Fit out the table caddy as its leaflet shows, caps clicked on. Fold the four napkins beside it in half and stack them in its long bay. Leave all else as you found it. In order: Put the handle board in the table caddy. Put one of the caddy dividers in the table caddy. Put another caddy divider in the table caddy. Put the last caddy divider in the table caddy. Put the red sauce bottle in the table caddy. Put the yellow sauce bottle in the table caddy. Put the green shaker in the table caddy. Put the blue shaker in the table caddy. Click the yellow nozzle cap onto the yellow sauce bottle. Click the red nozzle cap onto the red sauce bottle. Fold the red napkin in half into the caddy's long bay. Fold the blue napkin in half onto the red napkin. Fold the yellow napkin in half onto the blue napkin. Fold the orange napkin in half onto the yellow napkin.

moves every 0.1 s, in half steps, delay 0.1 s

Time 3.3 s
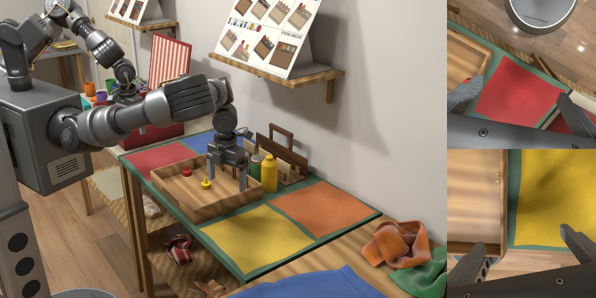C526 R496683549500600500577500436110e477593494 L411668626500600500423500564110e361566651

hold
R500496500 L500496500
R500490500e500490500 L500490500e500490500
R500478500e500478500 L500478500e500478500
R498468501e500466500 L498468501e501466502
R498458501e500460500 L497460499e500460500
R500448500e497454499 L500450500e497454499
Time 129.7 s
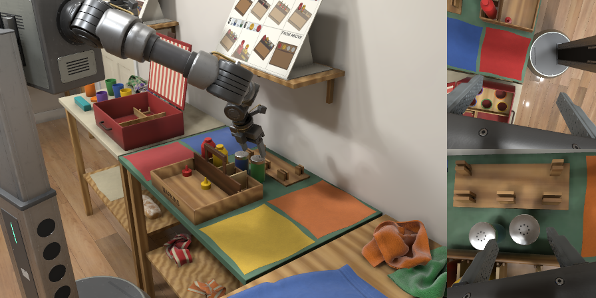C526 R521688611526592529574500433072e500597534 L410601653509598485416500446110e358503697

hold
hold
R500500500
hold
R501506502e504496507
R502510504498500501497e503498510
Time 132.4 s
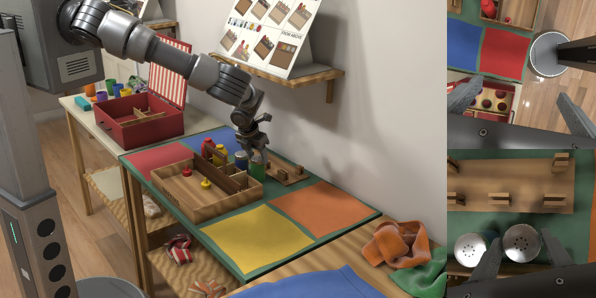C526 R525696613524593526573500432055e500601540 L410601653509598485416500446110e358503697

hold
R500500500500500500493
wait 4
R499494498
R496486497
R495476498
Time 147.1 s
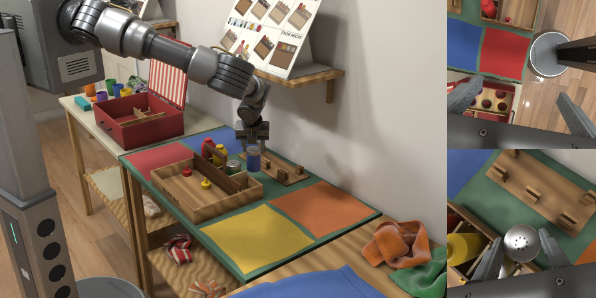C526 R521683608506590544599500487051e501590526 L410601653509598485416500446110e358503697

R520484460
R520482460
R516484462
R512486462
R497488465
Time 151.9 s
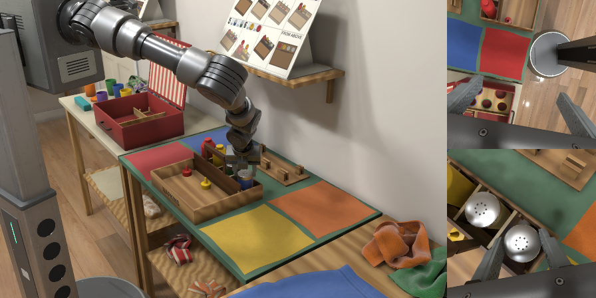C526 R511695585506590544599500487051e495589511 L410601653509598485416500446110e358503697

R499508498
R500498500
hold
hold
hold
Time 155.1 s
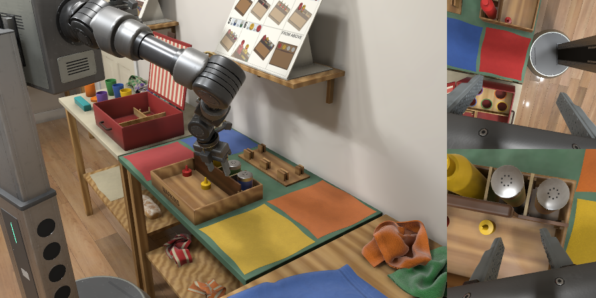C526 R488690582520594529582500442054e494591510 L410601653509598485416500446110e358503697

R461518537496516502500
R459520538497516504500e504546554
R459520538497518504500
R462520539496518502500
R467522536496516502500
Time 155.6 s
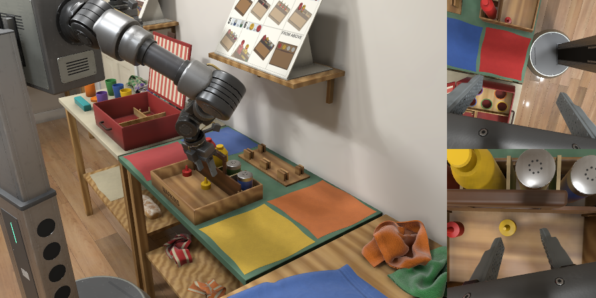C526 R478695592522595523572500430054e494604524 L410601653509599485416500446110e358503697

R482532530498510501500
R497540524500506500500
R505544518
R509538513
R509530509
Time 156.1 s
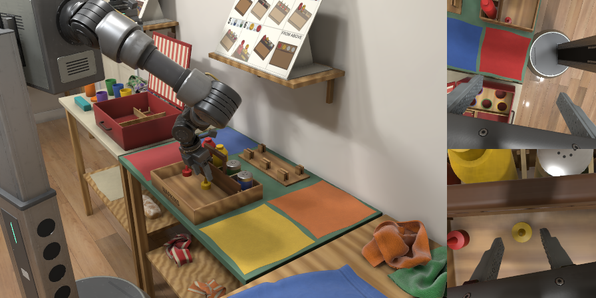C526 R476705598523595521568500426054e491612530 L410601653509598485416500446110e358503697

R508520507
hold
R501502502
hold
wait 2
R500504500
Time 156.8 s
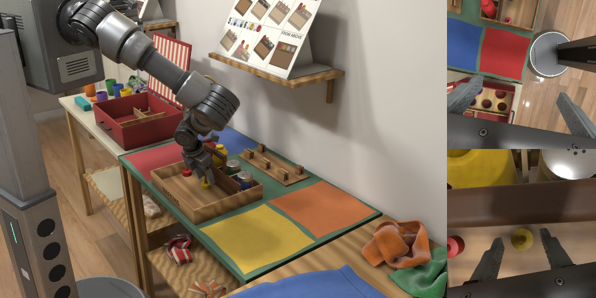C526 R477708599523595521568500427054e491613531 L410601653509598485416500446110e358503697

R500508500498500501497
R499512498
R500512500
R500512500
R498512501
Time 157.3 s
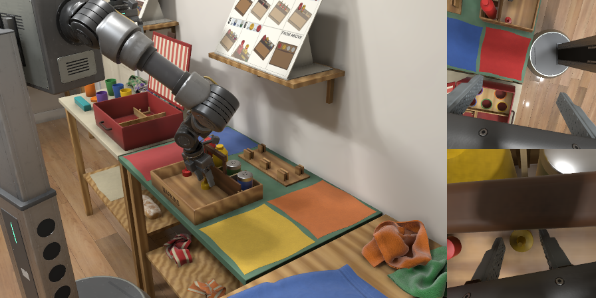C526 R477710599523595521568500427051e490614532 L410601653509598485416500446110e358503697

R497512499
R499510498500500500497
R500508500
R500506500
hold
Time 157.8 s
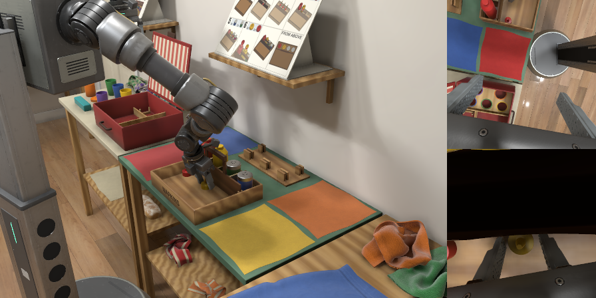C526 R477713599522595521568500427048e489616532 L410601653509598485416500446110e358503697

hold
hold
R500500500500500500460
R500500500500500500460e503496505
R500500500500500500460
R501500502502500499490
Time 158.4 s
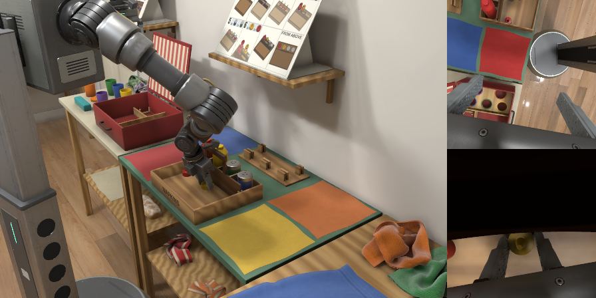C526 R477713599522595521568500427034e490615532 L410601653509598485416500446110e358503697

R498500501500500500490
R499500498500500500490
R500500500500500500490
hold
hold
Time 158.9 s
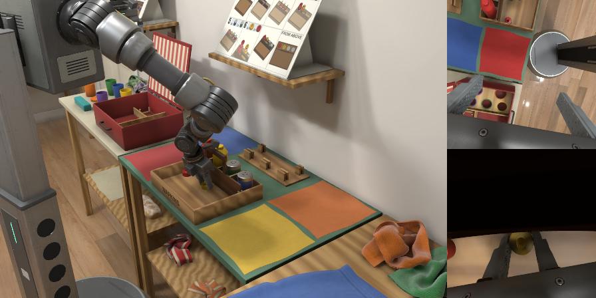C526 R477713599523595521568500427032e490615532 L410601653509598485416500446110e358503697

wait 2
R498492501
R497484499
R496472497
R493464495500498500500
R489456492500494500500
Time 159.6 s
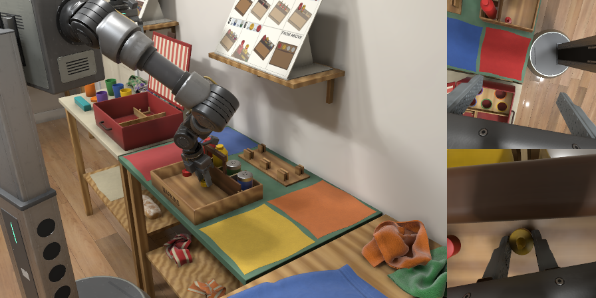C526 R476708599522595521568500427032e491613531 L410601653509598485416500446110e358503697

R485452490500492500500
R484448491500492500500
R485448492500494500500
R489448497500494500500
R495448498498492501500e519474515
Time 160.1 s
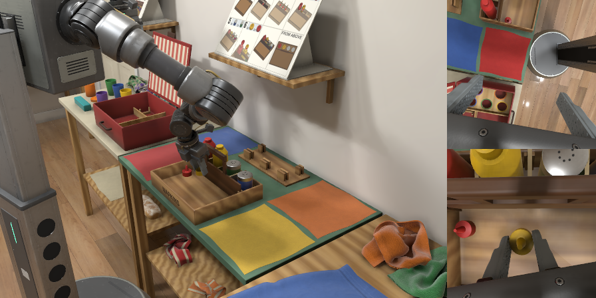C526 R473695596521595523573500432032e494608529 L410601653509598485416500446110e358503697

R500446504498492501500
R503446505500492500500
R504448507500494500500
R504448507500494500500
R506448508499492498500
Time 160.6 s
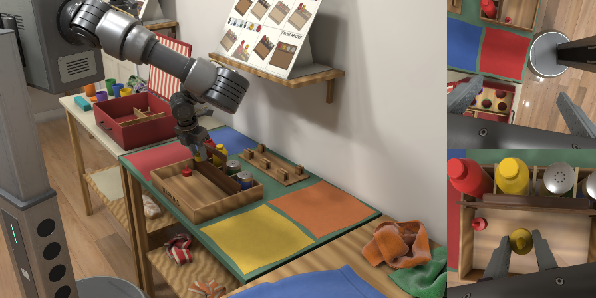C526 R473681598520595524577500436032e498601533 L410601653509598485416500446110e358503697

R510454510497492499500e521464527
R518468520e520466530
R526482532500496500500e514474522
R531494538
R535498540
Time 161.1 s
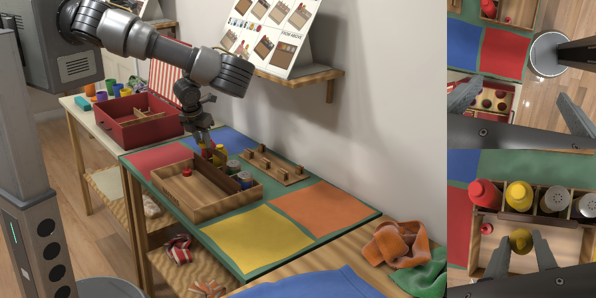C526 R479673604519595524580499440032e502594539 L410601653509598485416500446110e358503697

R538498541500498500500
R538500541
R537500539500498500500
R533504537500498500500
R526510527
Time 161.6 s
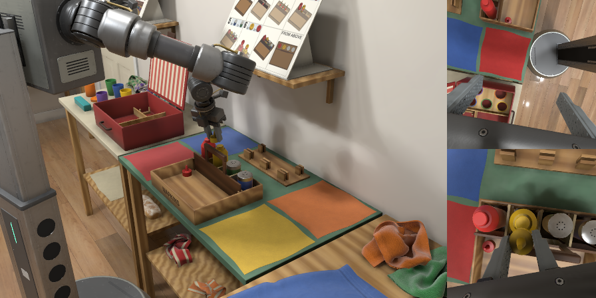C526 R488674614518595524581500442032e503594543 L410601653509598485416500446110e358503697

R516518517
R507520505
R503518501
R500510500
hold
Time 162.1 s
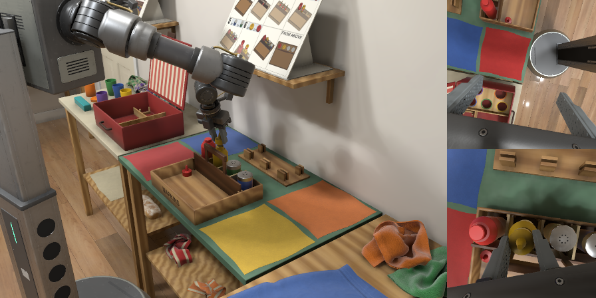C526 R491678616518595525581500442034e502596544 L410601653509598485416500446110e358503697

hold
R498500501
R497504499
R499510498
R500512500
R500510500500498500500
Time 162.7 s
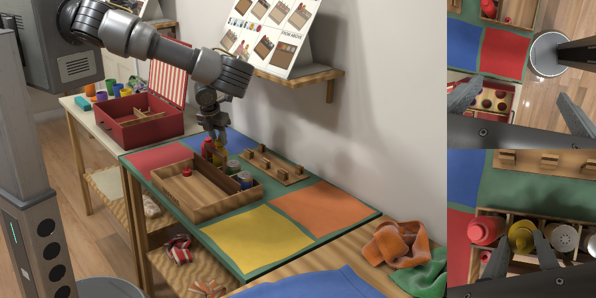C526 R490680616518595525581500442035e502597544 L410601653509598485416500446110e358503697

R500508500
R500506500
R500506500
R500506500
R499508498
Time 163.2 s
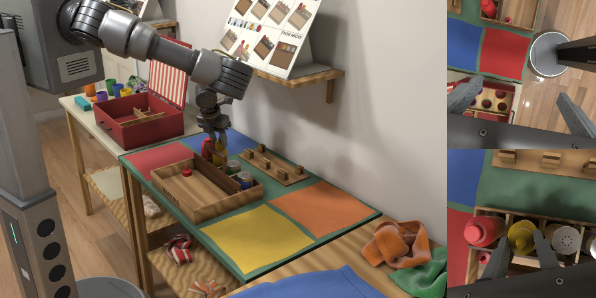C526 R491682616518595525582500442035e501598544 L410601653509598485416500446110e358503697

R500508500
R500506500
R498504501
R498506501
R500508500
